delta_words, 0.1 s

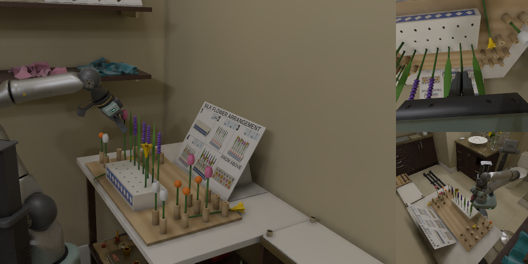R -254 445 1372, 46 85 28, -51 0 86, 3. Camera 670, 1 31 95, 100 -4 0

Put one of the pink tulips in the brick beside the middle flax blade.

R right 12 down 3 near 16 tipaway 0 close 3
